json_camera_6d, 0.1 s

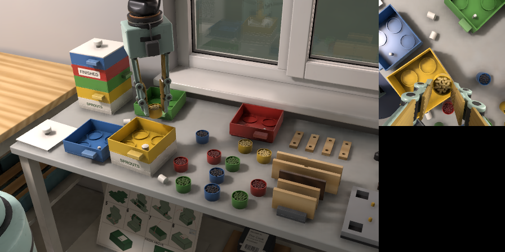R -97 -61 1200, 5 85 53, 95 -21 23, 40. Base. Camera 739, -3 -85 -52
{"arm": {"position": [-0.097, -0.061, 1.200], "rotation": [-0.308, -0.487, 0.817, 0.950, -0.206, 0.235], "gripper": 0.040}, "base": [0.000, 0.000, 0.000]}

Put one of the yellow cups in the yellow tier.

{"arm": {"position": [-0.139, -0.048, 1.219], "rotation": [-0.270, -0.501, 0.822, 0.962, -0.166, 0.215], "gripper": 0.037}, "base": [0.000, 0.000, 0.000]}
